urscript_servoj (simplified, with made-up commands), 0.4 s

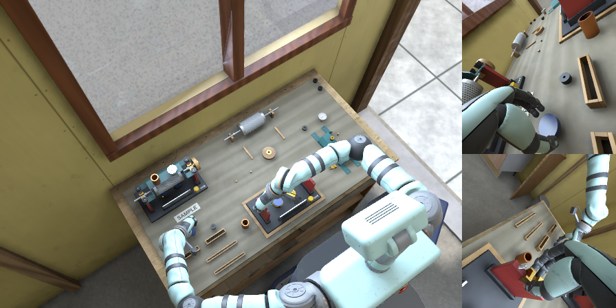R joints 76 24 -69 99 89 -75 17, 407 93 144, 15 -13 -98, 1 99 -13, 12, tips 12 27 105, 19 52 105, 5 52 105. L joints 51 72 -69 79 131 -42 -45, 512 359 36, 0 0 -100, -62 78 0, 41, tips 13 -13 104, 20 -67 105, 5 -67 105. Torso joints 277. Base. Camera 45 435 1609, 37 -22 -90, -55 -83 -3
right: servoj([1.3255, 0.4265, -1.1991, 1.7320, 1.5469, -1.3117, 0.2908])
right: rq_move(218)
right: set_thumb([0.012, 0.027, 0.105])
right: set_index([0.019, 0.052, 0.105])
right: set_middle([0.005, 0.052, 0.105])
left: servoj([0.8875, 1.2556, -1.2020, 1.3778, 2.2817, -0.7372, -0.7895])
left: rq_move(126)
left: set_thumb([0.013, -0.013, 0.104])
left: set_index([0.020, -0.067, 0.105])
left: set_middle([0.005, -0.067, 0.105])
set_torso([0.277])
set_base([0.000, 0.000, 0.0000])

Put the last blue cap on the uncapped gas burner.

right: servoj([1.3140, 0.4071, -1.1786, 1.6159, 1.7134, -1.3075, 0.1816])
right: rq_move(255)
right: set_thumb([0.013, 0.034, 0.103])
right: set_index([0.020, 0.050, 0.104])
right: set_middle([0.005, 0.048, 0.104])
left: servoj([0.8782, 1.2457, -1.1973, 1.3645, 2.2831, -0.7361, -0.8017])
left: rq_move(117)
left: set_thumb([0.013, -0.011, 0.104])
left: set_index([0.020, -0.068, 0.105])
set_base([0.000, 0.000, -0.0005])
